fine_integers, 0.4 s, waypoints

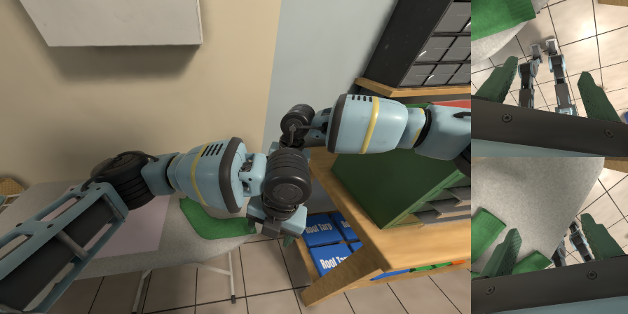R 523 -143 999, 0 0 -100, -36 -93 0, 75. L 337 -75 997, 0 1 -100, -37 -93 -1, 75. Base. Head 2 40. Camera 161 1 1392, 76 2 -64, 3 -100 0
52278,-14335,99870,-30866,5775,44,7454,33725,-7482,99668,-30800,5922,4,7515,0,0,0,307,7013

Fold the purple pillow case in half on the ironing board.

52273,-14174,99918,-30877,5777,43,7454,33722,-7376,99667,-30936,5943,20,7516,1598,5273,873,314,7013
